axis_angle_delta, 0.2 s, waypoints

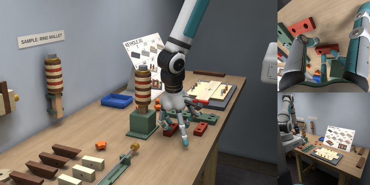R 418 224 875, -2 -26 -97, 96 26 -9, 48, tips 0 -32 147, 109 -35 133, 17 26 146, -19 26 147, -109 -35 132. Base. Camera 129 1112 1309, 42 -85 -32, -90 -44 -1

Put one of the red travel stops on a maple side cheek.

position: -1.7 1.1 -0.1; rotation: 0.32 -0.03 -0.95 1.3; gripper: 4.9; thumb: 0.0 0.0 0.0; index: 0.4 -0.1 -0.4; middle: 0.2 -0.1 0.1; ring: 0.0 0.0 0.0; little: -0.2 -0.1 -0.3
base: 0.0 0.0 0.0
